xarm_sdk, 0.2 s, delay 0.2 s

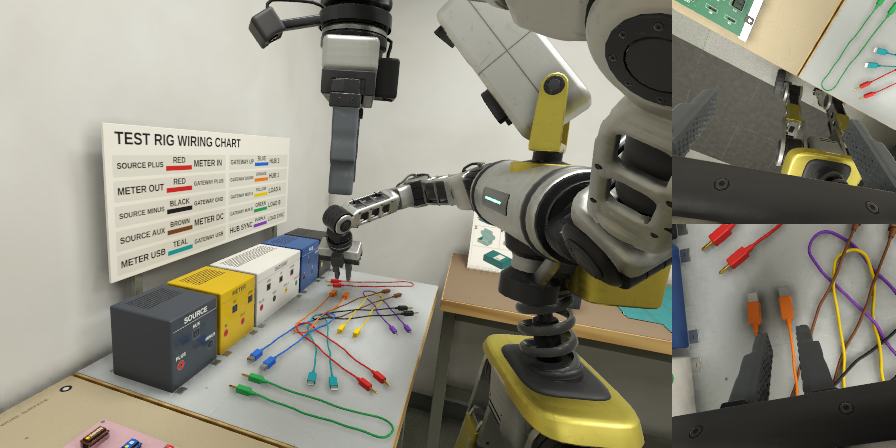R 357 -431 88, -10 -49 -87, -98 20 0, 22. L 345 235 423, 0 0 -100, 0 -100 0, 110. Base. Camera 329 635 453, 5 -98 -20, -100 -7 6
right.set_servo_cartesian([356.7, -430.6, 87.9, -179.9, -30.1, -101.7])
right.set_gripper_position(173)
left.set_servo_cartesian([345.3, 235.0, 422.6, 179.8, -0.1, 0.0])
left.set_gripper_position(850)
base.move(0.0, 0.0, 0.0)

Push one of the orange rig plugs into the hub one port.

right.set_servo_cartesian([355.5, -430.9, 83.5, -179.8, -29.9, -104.0])
left.set_servo_cartesian([343.7, 242.1, 422.6, 180.0, 0.0, 0.0])
base.move(-0.1, 0.0, 0.0)
